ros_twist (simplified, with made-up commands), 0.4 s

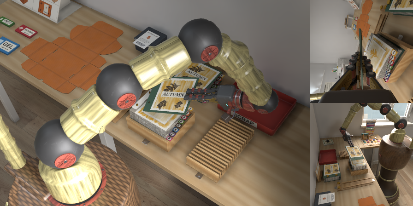R 548 -60 1003, -17 93 -32, 30 -26 -92, 3. Base. Camera -253 -620 2075, 49 45 -75, 61 -79 -8

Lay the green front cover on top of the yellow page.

twist: {linear: {x: -0.060, y: 0.054, z: -0.085}, angular: {x: 0.32, y: 0.40, z: -0.38}}
gripper: {position: 0.000}
cmd_vel: {linear: {x: 0.000, y: 0.000}, angular: {z: 0.000}}
